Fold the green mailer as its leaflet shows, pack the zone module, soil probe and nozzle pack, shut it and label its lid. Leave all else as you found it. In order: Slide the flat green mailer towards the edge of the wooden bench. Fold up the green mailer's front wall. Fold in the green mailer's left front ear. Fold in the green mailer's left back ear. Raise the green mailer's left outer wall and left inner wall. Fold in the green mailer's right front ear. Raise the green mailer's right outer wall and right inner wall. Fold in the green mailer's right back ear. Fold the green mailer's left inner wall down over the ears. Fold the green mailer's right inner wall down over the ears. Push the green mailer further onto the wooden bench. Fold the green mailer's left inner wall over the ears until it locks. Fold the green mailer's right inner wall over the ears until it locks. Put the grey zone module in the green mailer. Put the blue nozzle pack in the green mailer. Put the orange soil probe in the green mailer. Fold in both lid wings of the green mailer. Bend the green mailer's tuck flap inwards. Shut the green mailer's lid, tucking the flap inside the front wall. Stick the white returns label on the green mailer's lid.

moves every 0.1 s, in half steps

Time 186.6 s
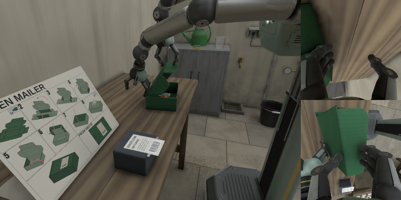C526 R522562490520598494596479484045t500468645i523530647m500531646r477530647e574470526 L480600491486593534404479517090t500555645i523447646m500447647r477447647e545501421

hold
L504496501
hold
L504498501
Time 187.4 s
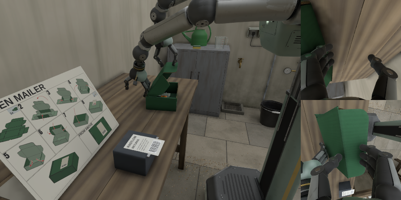C526 R521562490522598496596478483045t500468645i523530647m500531646r477530647e574470523 L479600491486593534404479517090t500555645i523447646m500447647r477447647e544501421

hold
R511514502503502514500
R516526501506502527500
R516526501505500534500
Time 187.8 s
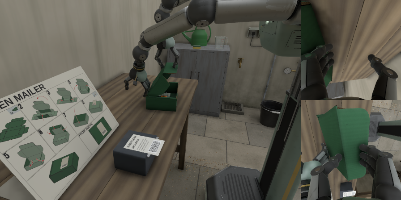C526 R522565490512599499598488482045t500468645i523530647m500531646r477530647e575470531 L479600491486593534404479517090t500555645i523447646m500447647r477447647e544501421

R516524499506500536500
R516528497505500534500
R515532495505500534500
R511536496505500532500
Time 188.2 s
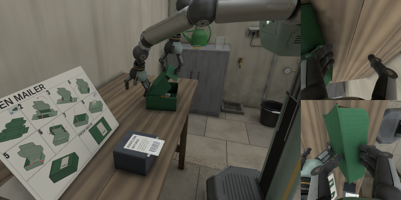C526 R525572490486599503597514483045t500468645i523531647m500531646r477531647e577470541 L480599491486593534404479517090t500555645i523447646m500447647r477447647e544501421

R510540498504500528500 Lr500499500
R506544499502500520500
R502546500501500512500
R500544500502500512500i500499500
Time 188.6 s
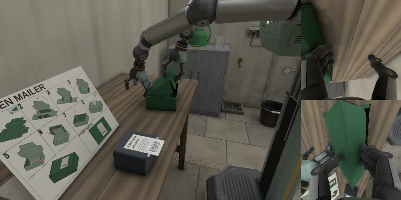C526 R526581490471596505594529483046t500468645i523531647m500531646r477531647e576475543 L480599491486593534404479517090t500555645i523447647m500447647r477448647e545501421

R504542499503500516500m500499500
R510536500505502522500
R516530499502500520500i500498500r500498500 Li500499500m500500499
R518526498502500508500 Lr500498499
